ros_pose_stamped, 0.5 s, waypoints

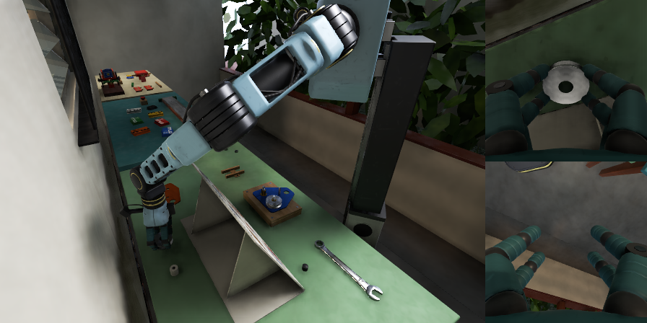R 264 -428 383, 0 0 -100, 99 -17 0, 56, tips 19 -36 130, 19 36 131, -19 36 131, -19 -36 131. L 438 432 54, 2 2 -100, 53 -84 0, 35, tips 19 26 130, 19 -26 131, -19 -26 131, -19 26 130. Base. Camera 1 823 620, 35 -79 -50, -92 -39 -2
right_pose: {position: {x: 0.2642, y: -0.4277, z: 0.3834}, orientation: {x: 0.763, y: 0.646, z: 0.000, w: 0.002}}
right_gripper: {position: 0.0564}
right_thumb: {thumb_x: 0.0190, thumb_y: -0.0364, thumb_z: 0.1304}
right_index: {index_x: 0.0186, index_y: 0.0362, index_z: 0.1309}
right_middle: {middle_x: -0.0186, middle_y: 0.0361, middle_z: 0.1306}
right_ring: {ring_x: -0.0186, ring_y: -0.0363, ring_z: 0.1306}
left_pose: {position: {x: 0.4376, y: 0.4318, z: 0.0542}, orientation: {x: -0.960, y: -0.278, z: -0.011, w: 0.005}}
left_gripper: {position: 0.0351}
left_thumb: {thumb_x: 0.0189, thumb_y: 0.0255, thumb_z: 0.1302}
left_index: {index_x: 0.0186, index_y: -0.0258, index_z: 0.1306}
left_middle: {middle_x: -0.0186, middle_y: -0.0264, middle_z: 0.1309}
left_ring: {ring_x: -0.0186, ring_y: 0.0256, ring_z: 0.1305}
base: {forward: 0.0000, left: 0.0000, turn_left: 0.000}

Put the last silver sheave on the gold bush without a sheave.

right_pose: {position: {x: 0.2643, y: -0.4279, z: 0.3834}, orientation: {x: 0.763, y: 0.646, z: 0.000, w: 0.002}}
right_gripper: {position: 0.0567}
right_thumb: {thumb_x: 0.0191, thumb_y: -0.0369, thumb_z: 0.1304}
right_index: {index_x: 0.0186, index_y: 0.0364, index_z: 0.1309}
right_middle: {middle_x: -0.0186, middle_y: 0.0360, middle_z: 0.1306}
left_pose: {position: {x: 0.4418, y: 0.4242, z: 0.2719}, orientation: {x: -0.987, y: -0.158, z: -0.027, w: 0.004}}
left_gripper: {position: 0.0203}
left_thumb: {thumb_x: 0.0187, thumb_y: 0.0168, thumb_z: 0.1279}
left_index: {index_x: 0.0186, index_y: -0.0120, index_z: 0.1268}
left_middle: {middle_x: -0.0186, middle_y: -0.0106, middle_z: 0.1268}
left_ring: {ring_x: -0.0186, ring_y: 0.0121, ring_z: 0.1267}
